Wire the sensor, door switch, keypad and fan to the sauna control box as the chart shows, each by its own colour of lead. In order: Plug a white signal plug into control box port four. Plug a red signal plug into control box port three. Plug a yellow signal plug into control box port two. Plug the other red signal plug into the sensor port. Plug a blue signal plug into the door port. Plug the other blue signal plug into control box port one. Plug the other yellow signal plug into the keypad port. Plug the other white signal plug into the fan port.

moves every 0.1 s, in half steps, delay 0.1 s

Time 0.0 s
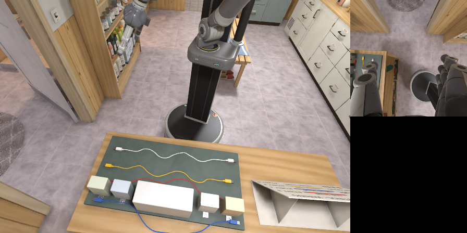C551 R447614456456590500510505599152t500408676i530590678m500590678r470590678e575543454

hold
Ri500503499r500503499
Ri500513494r500513494
Ri500520490r500520490
Ri500528483r500528483
Ri500521485r500521485
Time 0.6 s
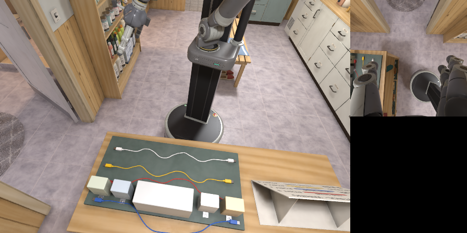C551 R447614456456590500510505599152t500408676i530606671m500590678r470606671e575543454

Ri500511491r500511491
Ri500505496r500505496
hold
Rt500501500i500507494m500499500r500507494
R500498500t500509500m500491500
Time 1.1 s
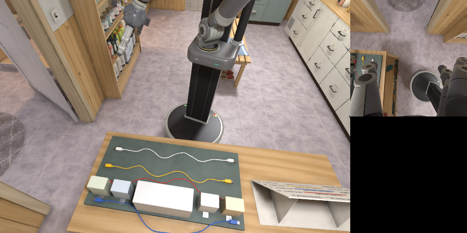C551 R447614456456590500510505599152t500407676i530620661m500590678r470620661e575543454

R500494500t500512500m500488500
R500494500t500511499m500489499
R500496500t500509499m500490499
Rt500507500m500489500
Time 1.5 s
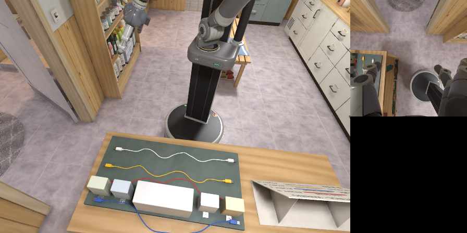C551 R447613456457590500510505599136t500419676i530625657m500578678r470625657e576543454

Rt500507500m500488500
Rt500507500m500488500
Rt500507500m500488500 B500500497
Rt500508500m500488500 B500500486
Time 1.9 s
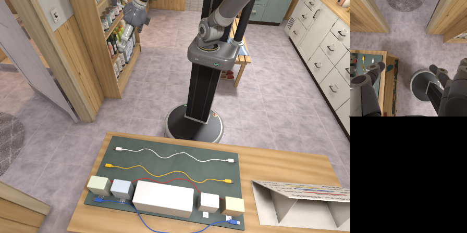C551 R447613456457590500510505599114t500427676i530625657m500564678r470625657e576543454

Rt500508499m500488500 B500500470
R498500503t500509499m500488497 B500500455
Rt500509500m500488492 B500500443
R498500503t500509500m500487486 B500500435
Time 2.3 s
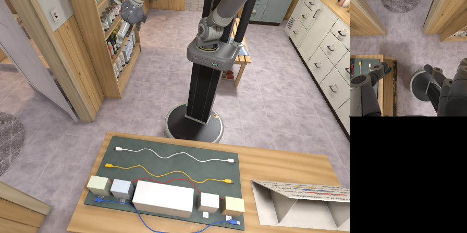C551 R442613466457590504518505598090t500436676i530625657m500549677r470625657e570543453

Rt500510500m500488485 B500500433
Rt500510500m500489490 B500500434
Rt500510497m500490496 B500500440
Rt500512490m500494499 B500500449
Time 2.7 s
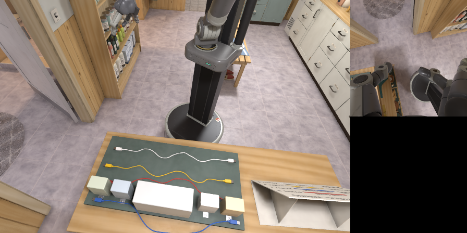C551 R432613492458590512538505593063t500446676i530625657m500532661r470625657e555543453

R501500498t500512486m500495500 B500500464
Rt500512485m500495500 B500500479
Rt500511490 B503500495
R502500497t500508495 B511500508
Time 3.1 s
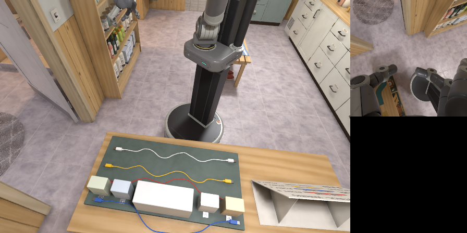C551 R429613507460590517548505588040t500462663i530625657m500525660r470625657e547543455

Rt500506499 B524500519
R496502495t500505501 B537501527
R495502494t500503501 B548502534
Rt500504500i500499501m500496499r500499501 B556502539
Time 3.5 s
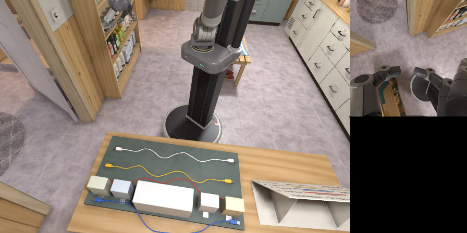C551 R424613494459590515544505590028t500471657i530625657m500522660r470625657e544543447

Rt500502500i500499500m500501500r500499500 B560502541
Rm500498499 B561502542
Rt500502500i500502498m500502500r500502498 B559502541
Ri500503497r500503497 B553502538
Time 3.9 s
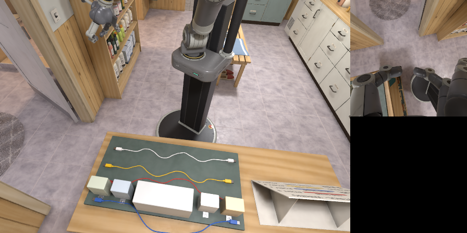C551 R413613462458590511534505594025t500473658i530622659m500521660r470622659e536543426

Ri500503497r500503497 B544502532
Ri500505496r500505496 B534501523
Ri500505496r500505496 B522501513
R501498506
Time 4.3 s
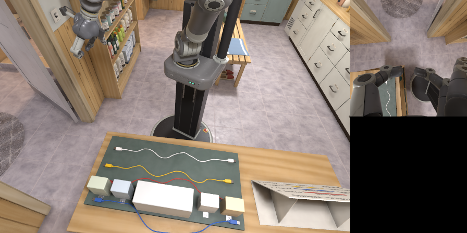C551 R406613427457590506523504597024t500475658i530620661m500523660r470620661e533543409

R501498506
hold
hold
hold
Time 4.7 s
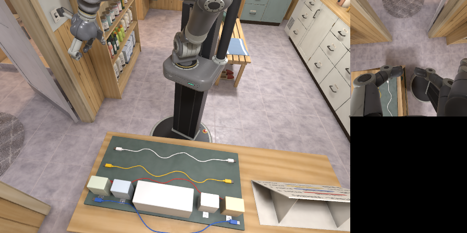C551 R405612426457590505522505597024t500475658i530625657m500523660r470625657e532543407

hold
hold
hold
hold
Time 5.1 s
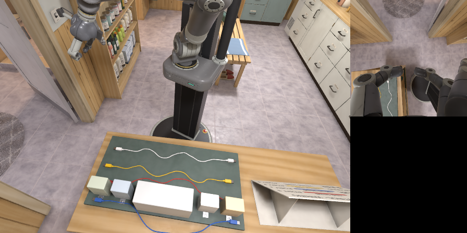C551 R405613425457590505522505597024t500475658i530625657m500523660r470625657e532543407

hold
R501504496497502501500
R499508487496504499500
R497514479493506500500
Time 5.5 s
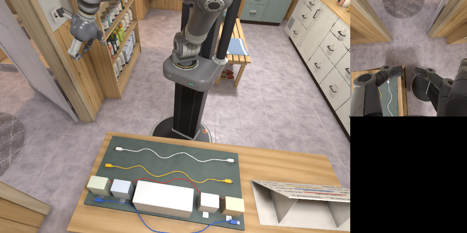C551 R405613425457590505523506597024t500475658i530625657m500523660r470625657e532543407

R496520473490508500500
R499526466488510499500e497496505
R501532457484512499500
R501538450481516499500
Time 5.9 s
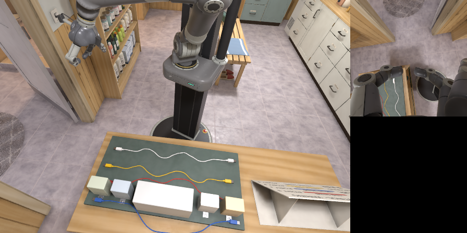C551 R404617419457590501529512595024t500475658i530625657m500523660r470625657e532543407

R504542445478518497500e494498501
R507544437476520496500e494494508
R510548432473524496500e494494505
R515552428470526494500e495496504
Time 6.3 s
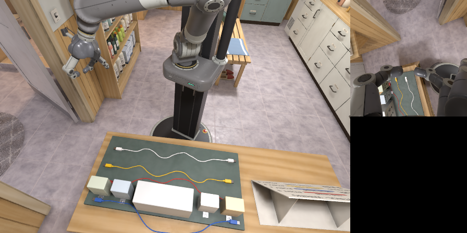C551 R405625408459591494540524588024t500475658i530625657m500523660r470625657e530543407

R521554423470528491500e492496504
R525558420469532489500e492496504
R532558418467534487500e492494504
R539558418467536485500e494494505
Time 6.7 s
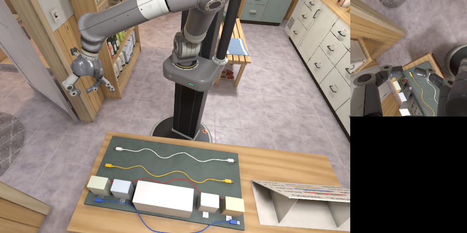C551 R409639389461590482562540567024t500475658i530625657m500523660r470625657e529543407

R549560417465540481500e493494507
R556560417461546476500e492494509
R564558418460550470500e489492509
R571552420459554465500e488492511
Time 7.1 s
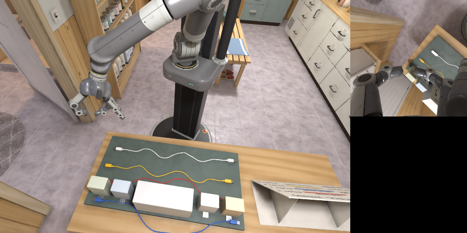C551 R420652370466589469584543532024t500475658i530625657m500523660r470625657e527542408

R579548423458558459500e486490510
R582542430460562453500
R583536436460564448500
R585532439461564447500
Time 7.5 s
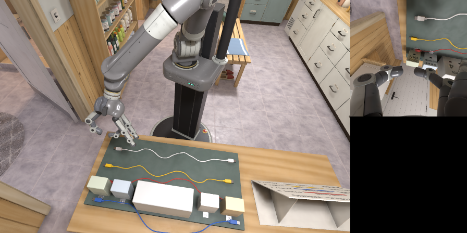C551 R436663353475586455596517479024t500475658i530625657m500523660r470625657e525541409

R584526444465564445500
R587522451469564442500
R585518457472564442500
R586516462476562440500e483492515
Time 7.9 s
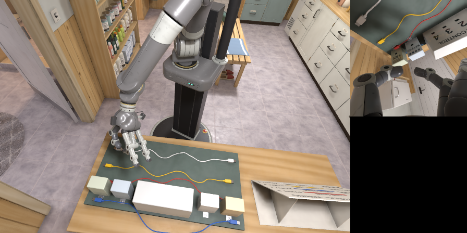C551 R455669340484581443571470437024t500475658i530625657m500523660r470625657e523539411

R585512468479562439500e483492515
R580510475480560440500e488492514
R578508481485558441500
R578506485486556442500
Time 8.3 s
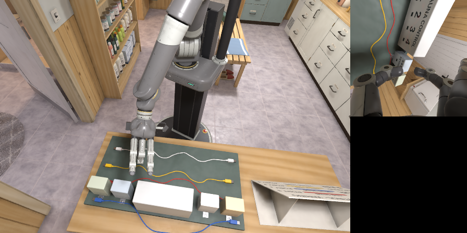C551 R474672332490576436513437423024t500475658i530625657m500523660r470625657e521537414

R573504492488554443500
R571502495491552446500
R567502497495550448500e488492514
R565502501495546451500
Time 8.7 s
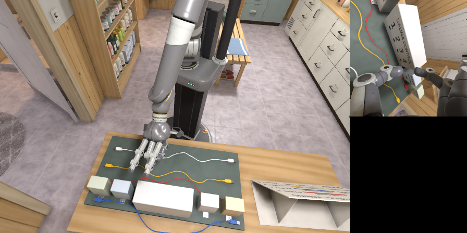C551 R490673330494574433454438436024t500475658i530625657m500523660r470625657e520536417

R559502506497542454500
R555502508499540456500
R553500507500536461500
R548500508500534464500
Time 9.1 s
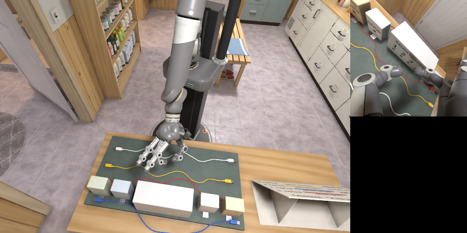C551 R504674331497574433417461461024t500475658i530625657m500523660r470625657e519534420

R544500511501530467500
R538500512502526472500e490494508
R532500510501522477500e490496508
R526500508500520478500e495498507
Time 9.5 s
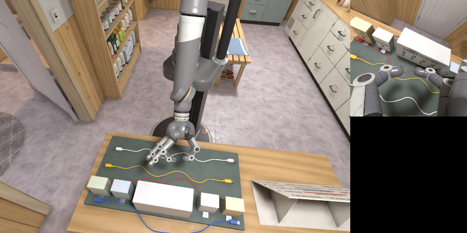C551 R514674333499575434403484483024t500475658i530625657m500523660r470625657e519533422

R522500507502516482500
R517498507502512487500
R512500503501508491500
R508500503501504496500
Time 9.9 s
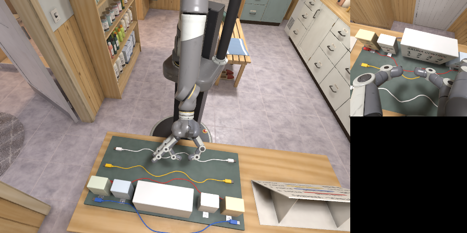C551 R518673334501575434400498497024t500475658i530625657m500523660r470625657e519533423

hold
hold
hold
R511506505499490502500
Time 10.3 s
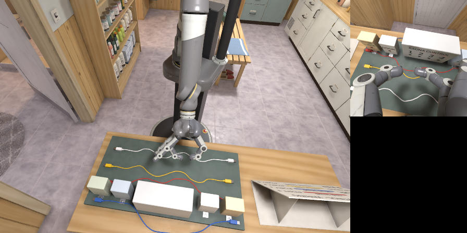C551 R519673335501576434400500498024t500475658i530625657m500523660r470625657e519532423

R530514513498480503500
R555524523497464508500
R581532531494446513500
R601532540491432513500
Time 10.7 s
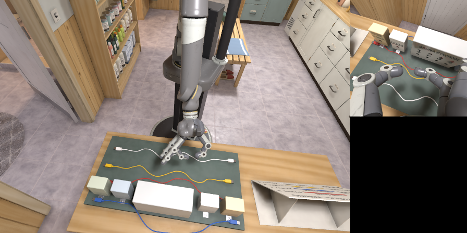C551 R529677338511575434403495478024t500475658i530625657m500523660r470625657e518534421

R610526544489426512500
R614522546488424511500
R615526545486422510500e508526457
R610546541485426507500
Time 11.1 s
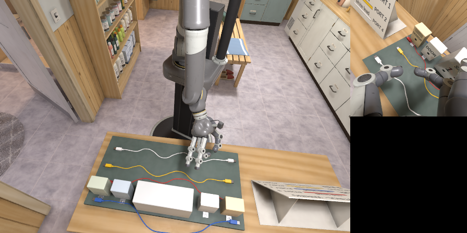C551 R553683348538572442430482431024t500475658i530625657m500523660r470625657e518538414

R602566538487430505500
R584578533488442504500
R563580524490456500500
R536564515496476499500
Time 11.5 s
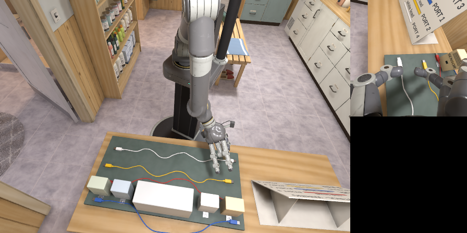C551 R575698356559569459471471409024t500475658i530625657m500523660r470625657e522550398

R511542505498492499500e513542467
R500520500500498500500e510520485
R500508500e503506495
hold
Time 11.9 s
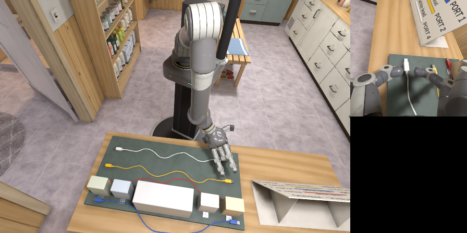C551 R578706357563568462477470407024t500475658i530625657m500523660r470625657e524560390

hold
R502506497509500504500
R504514491520498506500
R506524485526496508500
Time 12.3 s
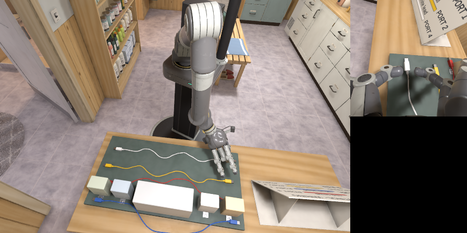C551 R578707357561571466478474406024t500475658i530625657m500523660r470625657e524560390

R506532485529496510500
R503532488522498510500
R498532492
R499524497
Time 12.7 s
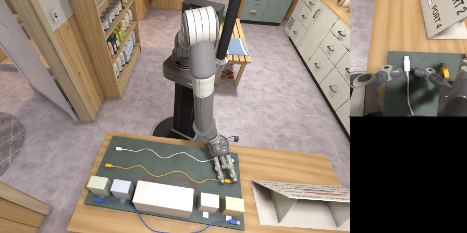C551 R579714354557580480481490402024t500475658i530625657m500523660r470625657e522563387

R499512502
hold
hold
Rt500504501m500495500
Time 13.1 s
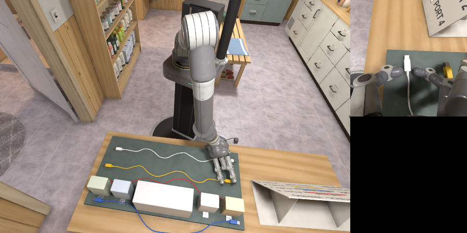C551 R579716354557580481481490402024t500476657i530625657m500523660r470625657e522565386

hold
hold
R499502497500500500500t500504500m500495500
Rm500495500
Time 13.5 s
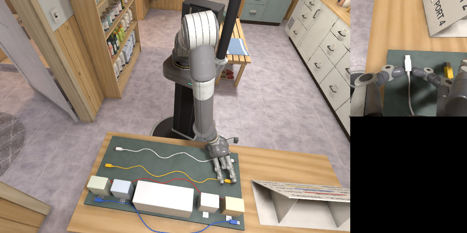C551 R579716355557580481481490402017t500478658i530625657m500518660r470625657e522565386

Rt500504500m500495500
Rt500500499m500498499
Rt500504498i500497503m500493497r500497503
Rt500507497i500493506m500489494r500493506
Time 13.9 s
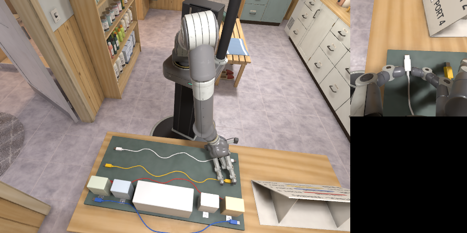C551 R579716354557580481481490402013t500479658i530625657m500515660r470625657e522565386

Rt500508497i500493506m500488494r500493506
Ri500492506m500488494r500492507
R500502500t500508496i500492506r500492506
Ri500492506
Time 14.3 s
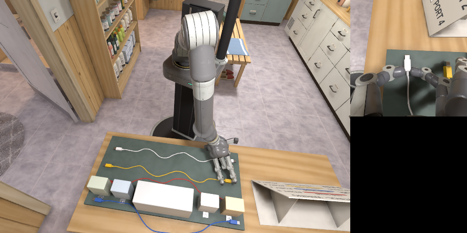C551 R579716354557580480481489402010t500480658i530616664m500513659r470621660e522565386

Ri500492505r500492506
Ri500492505m500488494r500492506
Ri500492505
R501494503t500511495i500492504m500483491
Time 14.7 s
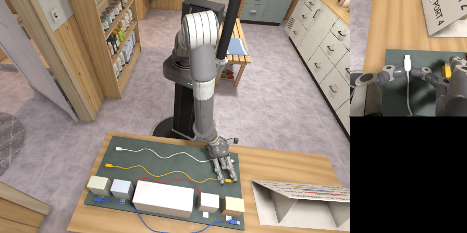C551 R579716354557580480481489402010t500480658i530606671m500514659r470619661e522565386

R502480504t500512494m500482490r500492506
R498454503t500513494i500496502r500492506
R492424502501504498500t500511494i500495502m500484491r500492505e483436549
R470406499500516500500t500510495i500495502m500486492r500492505e481420570
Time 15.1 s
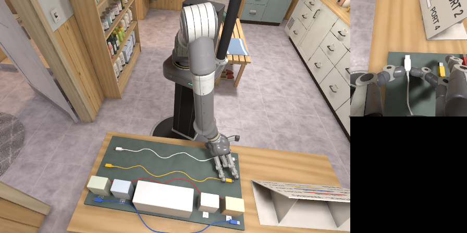C551 R578709354557580480481489402009t500481658i530599674m500513659r470611668e520561389

R437406500500530500500t500508496m500488494r500492505e473416581
R406420496501544498500t500510495m500486492r500492505e471426585
R389436492501552498500t500511494m500484491e477440579
R383454487501558498500t500512494m500482490r500497501
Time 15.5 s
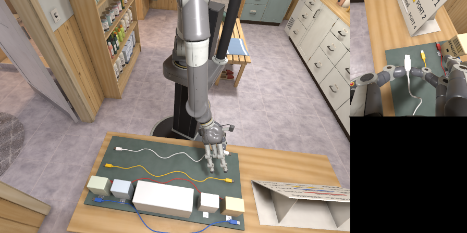C551 R562690353550580466456490411009t500481658i530595676m500513660r470601674e516543406

R376470483500560500500t500512493m500481489
R372484478500562500500r500499500
R370494474500562500500r500497501
R369502471500564500500
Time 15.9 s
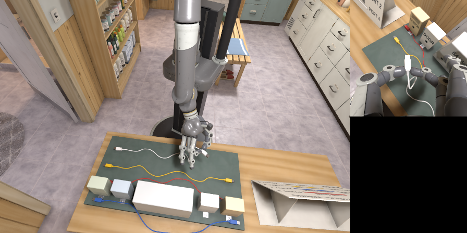C551 R535684349531580448421491440009t500481658i530595676m500513660r470599675e512536418

R369512471502564501500r500496501e509506487
R373522469501562503500
R378534465499558502500
R382548463499556502500
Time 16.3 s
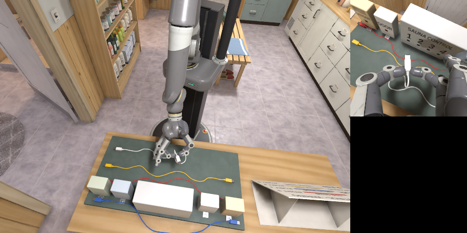C551 R507687342505580440402492481009t500481658i530595676m500513660r470594676e512537416

R388562462501554503500
R410568458501544503500
R437568450499530504500e516570424
R461556454499516504500e517562439
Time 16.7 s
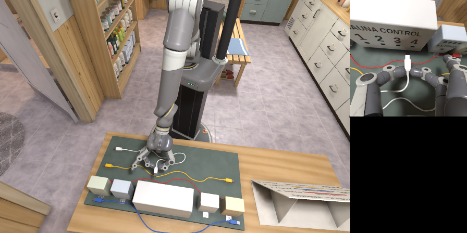C551 R485700334484580442402492516009t500481658i530595676m500513660r470594676e511548401

R483540464e513544460
R493522478499502502500
R498508492
Rt500511494m500483491r500500501
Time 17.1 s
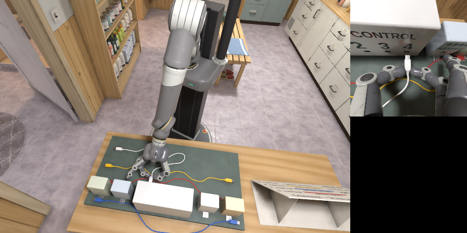C551 R481707327481580443403491521009t500481658i530595676m500513660r470594676e512558392

Rt500507496i500499501m500489494r500499501
Rt500506497m500491496
R501502496r500499500
R501502488
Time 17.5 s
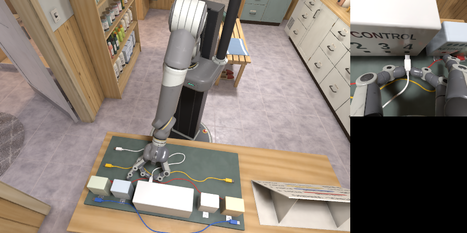C551 R481707327480580443403491521010t500481658i530594677m500514660r470594677e513558391

R500502486500498500500i500500499r500501500
R499500487
R497498491
R498498489499502502500t500507497i500501500m500488494
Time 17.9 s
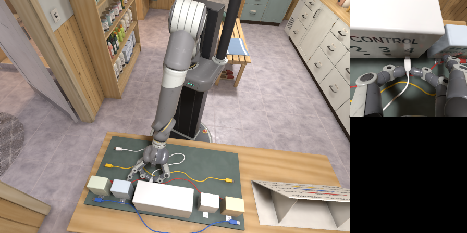C551 R482708325481580443402491520010t500481658i530593676m500514660r470595677e512559391

R496500488t500508496i500501500m500486492
R497500486498502499500t500510495m500485491
R496500488t500511495m500483491
R497500491500502500500t500512494m500482490
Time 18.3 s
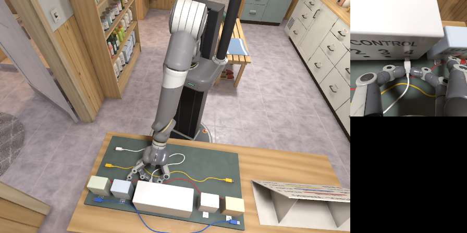C551 R481708324480580443403491521009t500481658i530595676m500513660r470594677e513559391

R498498492m500481489
Rm500481488
hold
R499494497
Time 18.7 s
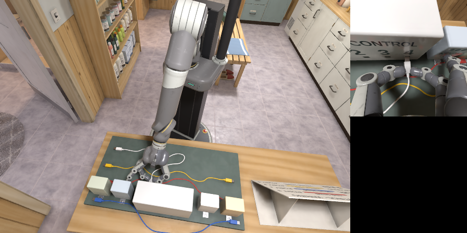C551 R481708324480580443403491522009t500481658i530595676m500513660r470594677e513559391

R501486506
R513476516504496501500
R532464520517492500500t500509495i500499501m500486492r500499500
R551452518524488500500t500507496m500489494
